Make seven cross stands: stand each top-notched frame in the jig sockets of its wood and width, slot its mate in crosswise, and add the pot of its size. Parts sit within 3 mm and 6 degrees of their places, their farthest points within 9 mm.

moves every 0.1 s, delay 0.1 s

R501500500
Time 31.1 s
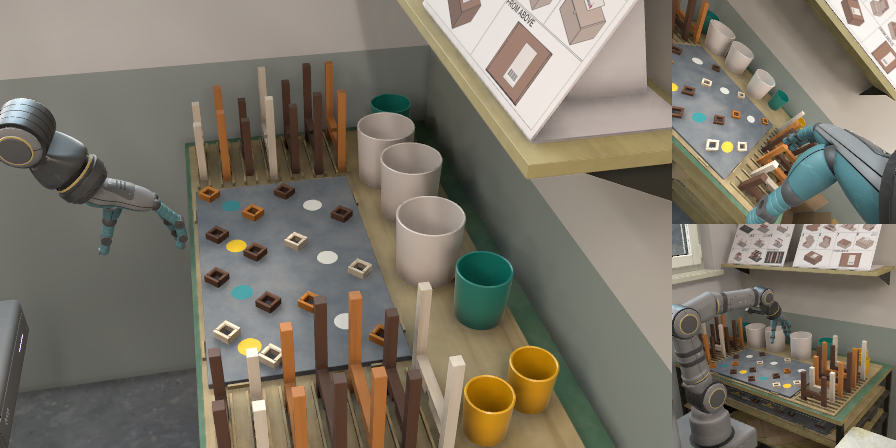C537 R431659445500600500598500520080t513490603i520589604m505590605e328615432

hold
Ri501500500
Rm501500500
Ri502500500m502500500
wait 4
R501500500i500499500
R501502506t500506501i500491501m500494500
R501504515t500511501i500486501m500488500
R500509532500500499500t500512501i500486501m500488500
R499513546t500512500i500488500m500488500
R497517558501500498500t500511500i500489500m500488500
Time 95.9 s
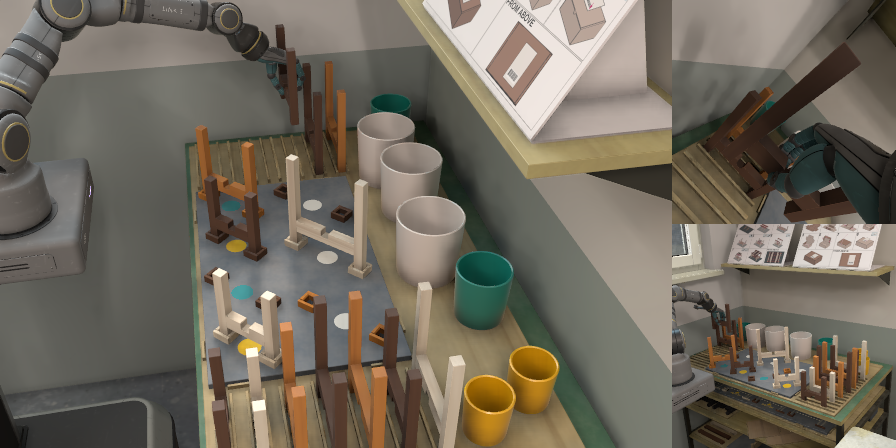C537 R470685617510599503597490524012t513528604i520552605m506552605e374623568

R507463442499489500500
R506468439499489500500
R504475435500488501500
R502480433500488501500
R500485431499487501500
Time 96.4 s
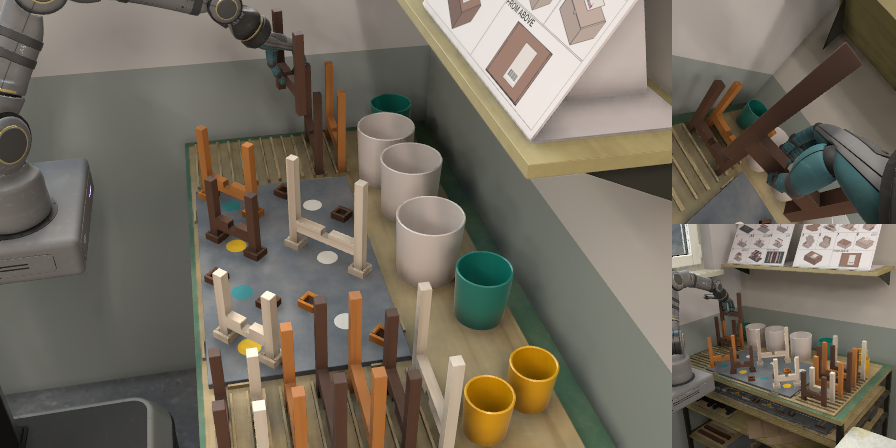C537 R472669592509600503592491539012t513528604i520552605m506552605e375606548

R497488431499487501500
R495492431499487501500
R492495431499487501500
R490498431499487501500
R488502432499488501500
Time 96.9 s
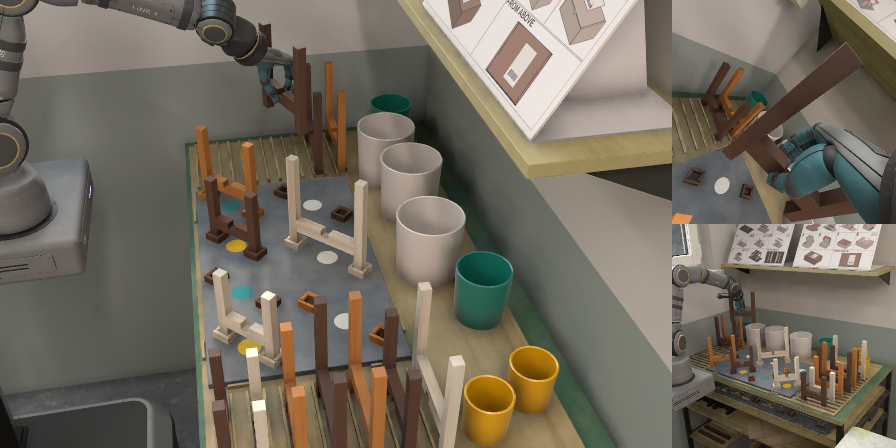C537 R470664562507600504582492556012t513528604i520552605m506552605e373598529

R486507433500488501500
R484511434499488500500
R482517436499488500500
R481524438499488501500e509502493
R481532443499489501500
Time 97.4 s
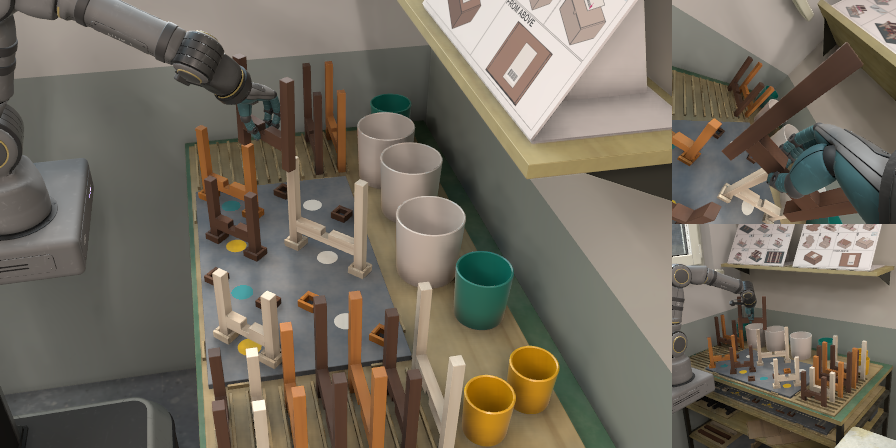C537 R462668529506600505569493572011t513528604i520552605m506552605e372597520

R481539448499490501500
R482547455499492501500
R484553461500493501500
R488560471500494500500
R491562479
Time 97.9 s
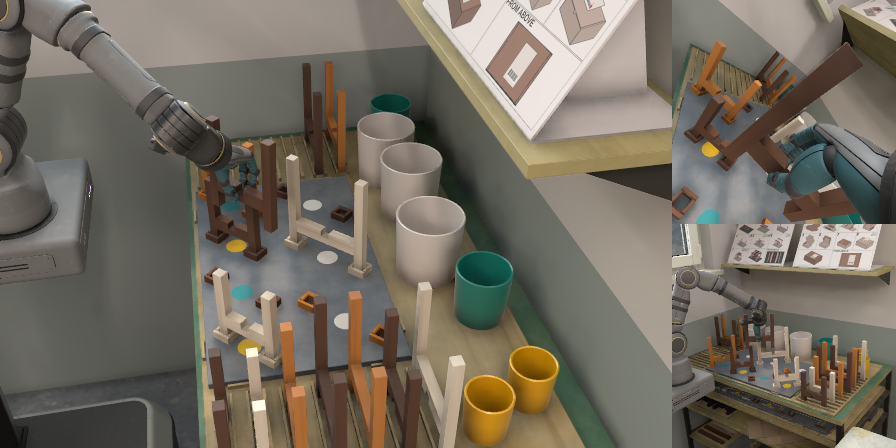C537 R454685510504600505560494580011t513528604i520552605m506552605e380601517

R494558487499498500500
R497550493
R499537497
R500524499
R500512500
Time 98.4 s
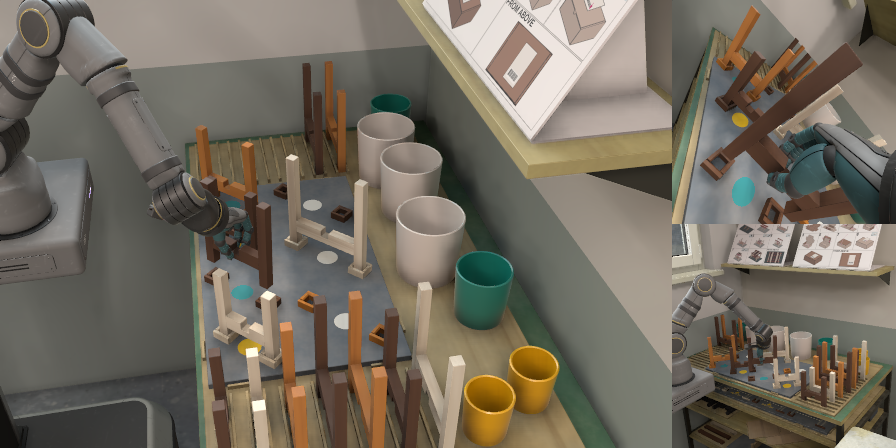C537 R451710504504600505557494582011t513528604i520552605m506552605e394610512

hold
hold
R500499500
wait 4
R500500501
hold
hold
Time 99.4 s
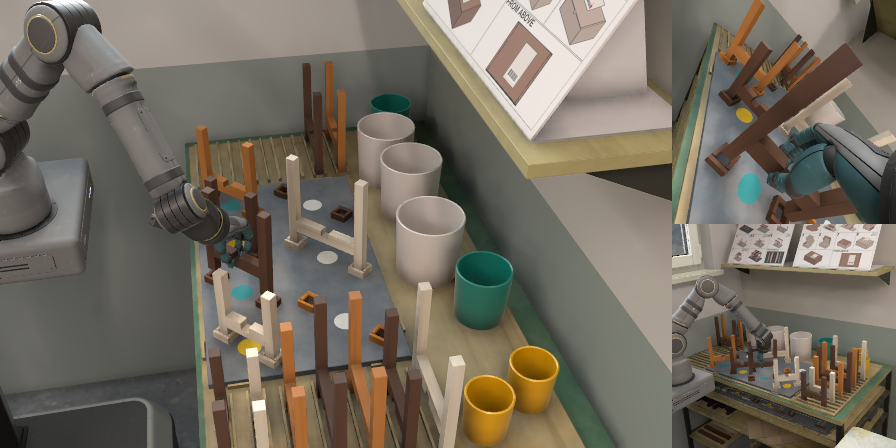C537 R451713504504600505557494582011t513528604i520552605m506552605e395611512

hold
R500504499500500499500
R500508499500500497500
R499511499
R500509499501500498500
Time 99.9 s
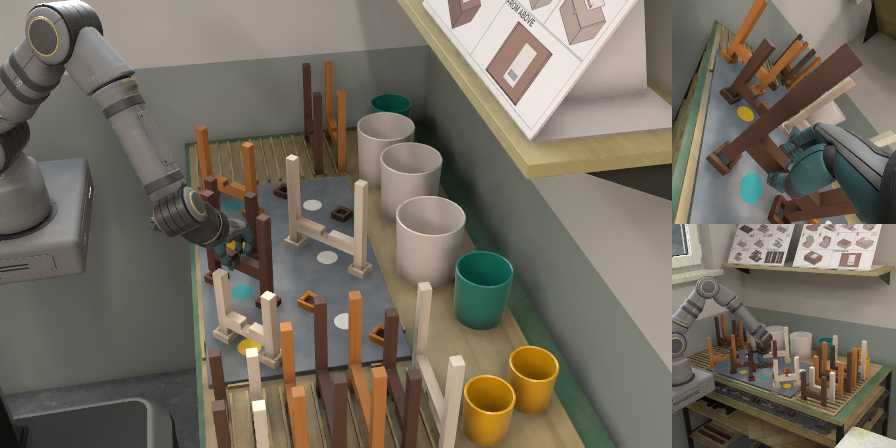C537 R451715504506600505557493582011t513528604i520552605m506552605e396612512

R500508500e506506501
R501506500
R500504500t502517494i499493498m499490495
hold
hold
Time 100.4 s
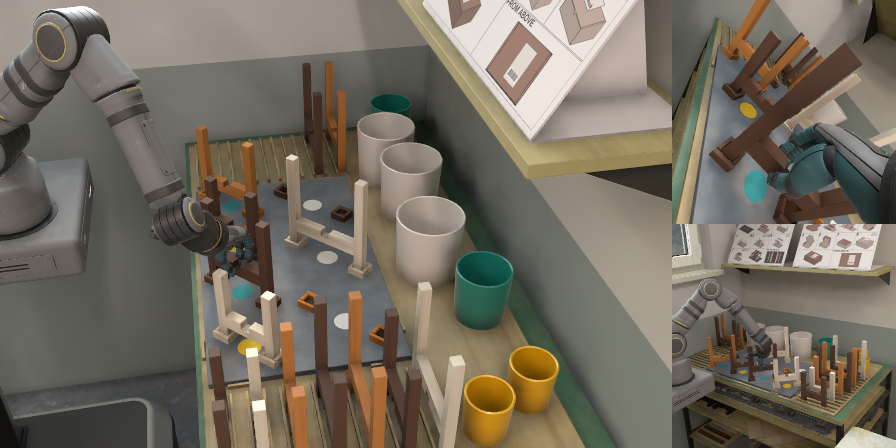C537 R451718504507600506557492582011t513528604i520552605m506552605e398614511

hold
R500502500
R501504500500499501500
R501506500
R501506500500499502500t502513496i499495498m499493497
Rt500505499i500498500m500497499
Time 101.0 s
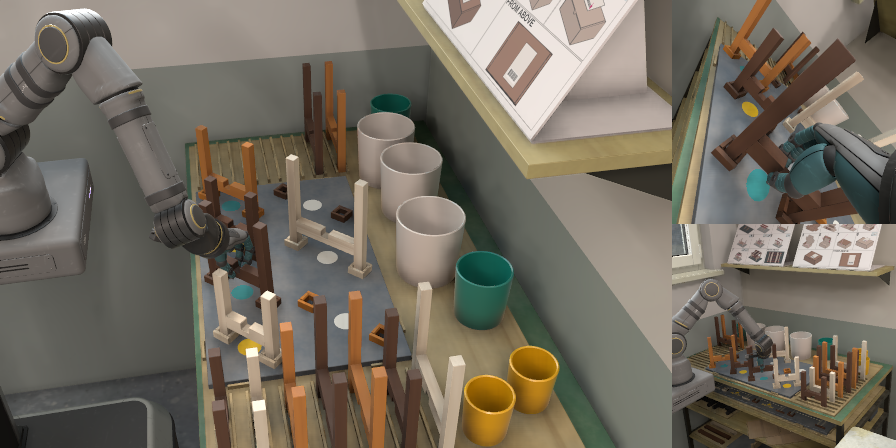C537 R451719504506600506556492582011t513528604i520552605m506552605e399615511

Rt500499500i500501500m500501500
R500500500t500499500
Rt500499500i500502500m500502500
Rt500498500i500503500m500502500
Rt500497500i500504500m500504500
Ri500502500
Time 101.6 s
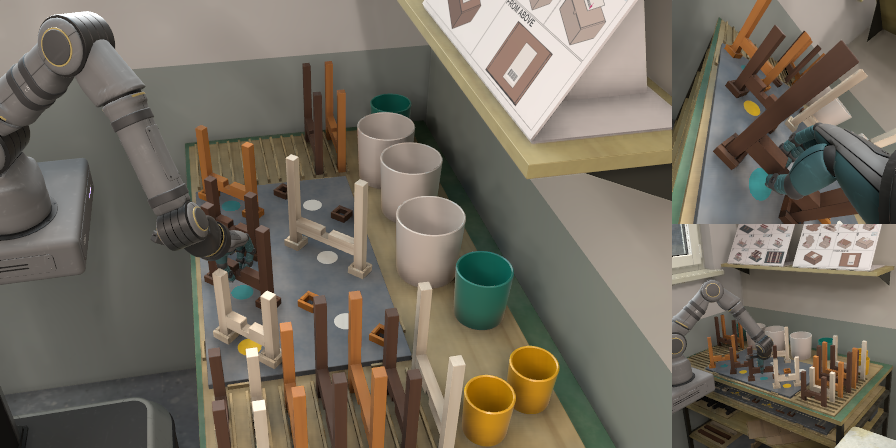C537 R451720504505600506556493583017t513525605i521555605m506554605e400616511

Rt500497500
hold
Ri499501500
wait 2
R500492500
R501483501
R502466503
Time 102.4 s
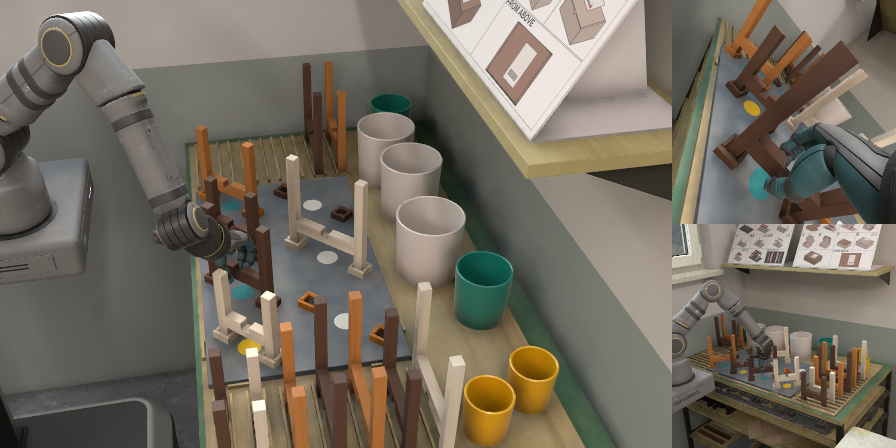C537 R451720504505600506556493583023t513521605i520558605m506557605e399615511

R503451506500501500500
R506440513499503500500
R509438520499505500500
R513441530499506500500
R516446538499508500500
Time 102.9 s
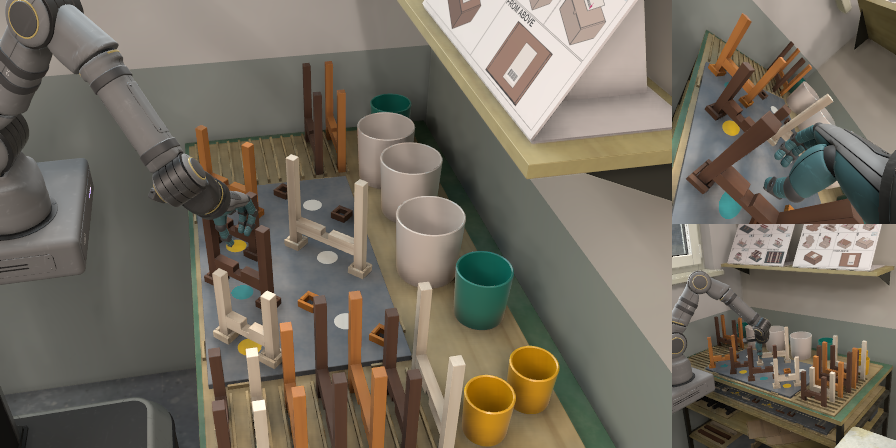C537 R453699508505600504558493581023t513521605i520558605m506557605e387605515

R518454547499510500500
R519462554499511500500
R518471560499512500500
R517479564499513500500
R516486566498514500500
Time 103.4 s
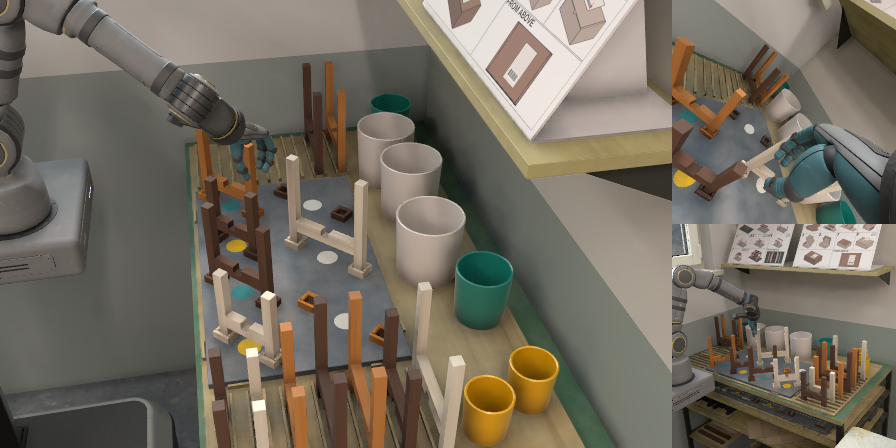C537 R461679529505600502570495572023t513521605i520558605m506557605e374598521

R514492567498514500500
R511497568498515500500
R508500569499515500500e502506532
R504503570499515500500e501509540
R501504570498515500500
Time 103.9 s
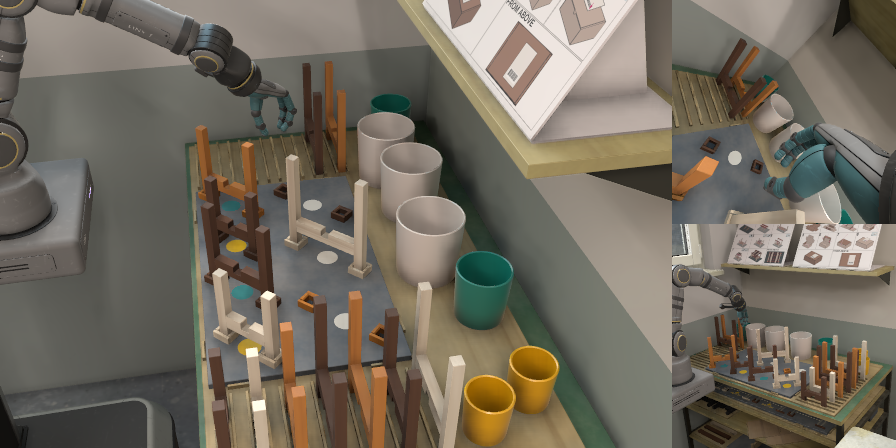C537 R467676558505600497584498555023t513521605i520558605m506557605e374599531

R498504570498515500500
R496503569498515499500
R492504569499515499500
R490504567499515500500
R488504560499513500500
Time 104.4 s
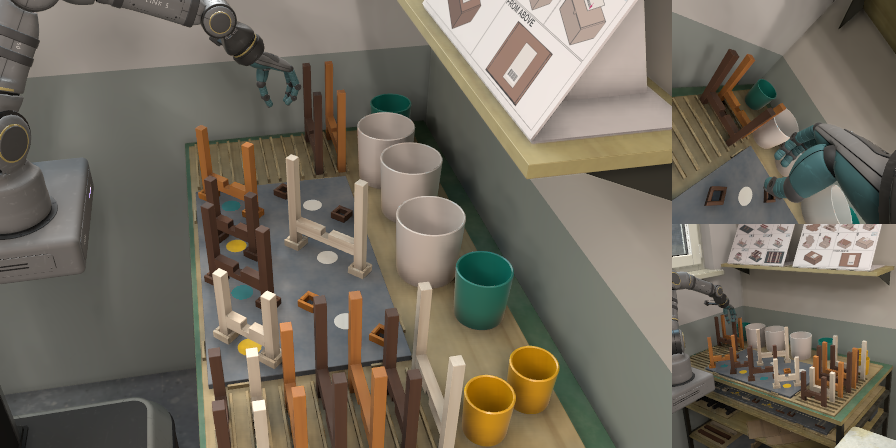C537 R467678589504600493594499535023t513521605i520558605m506557605e372607553

R489503550499511500500
R491502536499508500500
R494501523500505500500
R497500511500503500500
R499500503
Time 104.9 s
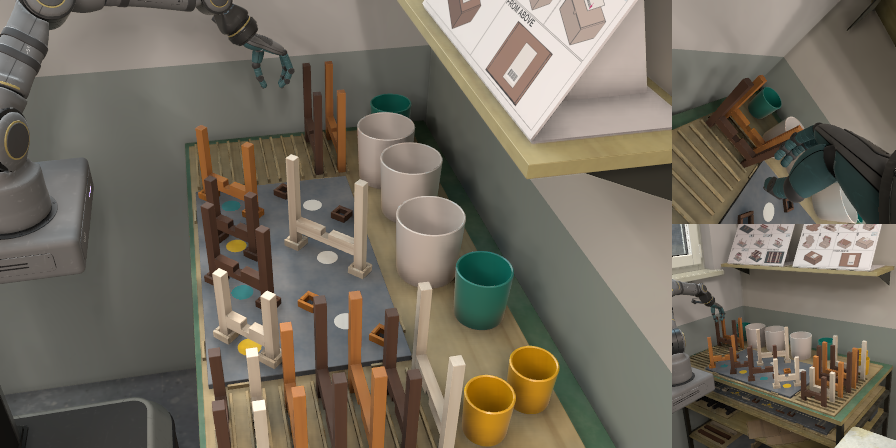C537 R462679611502599490598500520023t513521605i520558605m506557605e370619567

hold
hold
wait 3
R501499498
hold
R501499498
